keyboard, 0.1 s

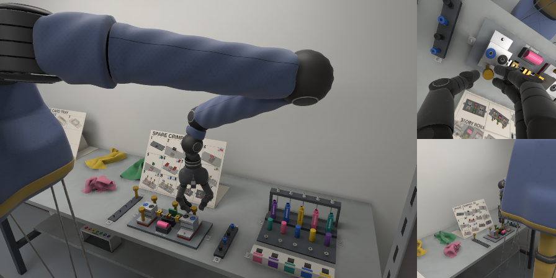R -69 643 880, -1 100 0, -100 -1 1, 27, tips 0 -26 176, 15 24 178, -15 24 178. Base. Camera 1543, -1 38 92, 100 3 0

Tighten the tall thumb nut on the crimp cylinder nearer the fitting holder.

> q11
